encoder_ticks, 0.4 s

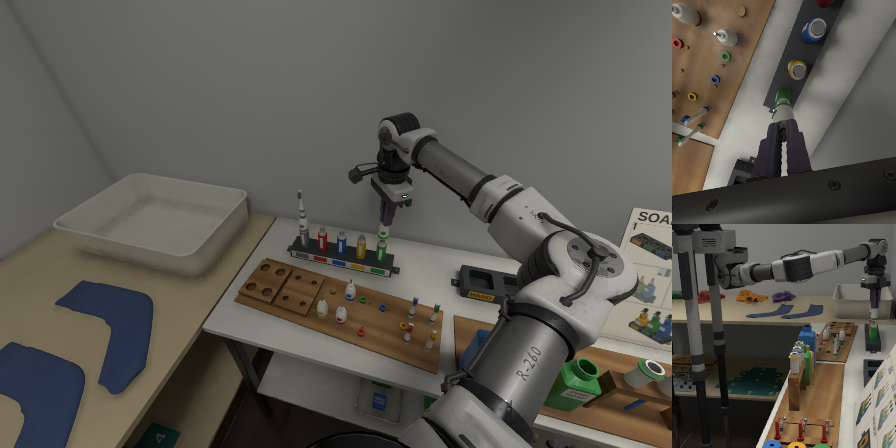R joints 44 98 -84 86 -83 97 -78, 807 -3 982, 1 0 -100, 85 52 0, 7. Torso joints 626. Base. Camera 253 16 1427, 75 15 -65, 19 -98 0
2547,3157,1098,3030,1099,3149,1159,7,626,0,0,2048

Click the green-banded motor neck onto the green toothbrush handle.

2549,3151,1091,3034,1093,3142,1161,0,626,0,0,2048
